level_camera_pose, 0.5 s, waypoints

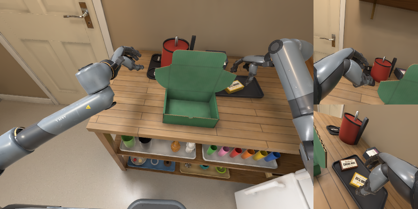R 401 474 541, -11 99 -1, -34 -3 94, 75, tips 17 1 124, 28 93 125, 6 92 125, -13 40 67. L -72 359 497, 70 58 42, 32 27 -91, 36, tips 17 -21 124, 26 -73 125, 6 -73 125, -15 -73 121. Base. Head 2 52. Camera 592, 0 79 61, 100 0 0
R600618385489599499466497594075t500500500i500500500m500500500r500500500 L482590374570558542532527409036t500500500i500500500m500500500r500500500 B500500500 E500500

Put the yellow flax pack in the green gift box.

R600621390500600500462499593075i500499500 L485592376573559534521527406035m500501500r500499500
